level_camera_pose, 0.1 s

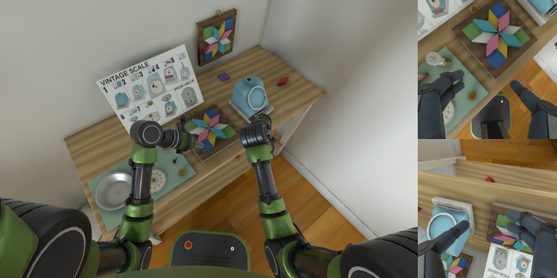R 182 699 465, -4 90 43, -68 29 -68, 62, tips 0 -39 140, 12 39 142, -12 39 141. L -72 660 369, 15 91 39, 98 -7 -20, 80, tips 0 49 145, 12 -48 146, -12 -48 147. Base. Camera 1621, 0 86 51, 100 0 0
R546675366496590543432529432062t500500500i500500500m500500500 L482665342515591539598493480080t500500500i500500500m500500500 B500500500

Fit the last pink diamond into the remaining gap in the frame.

R546664354496591542432529432077t500490505i500507504m500507505 Lt500499500
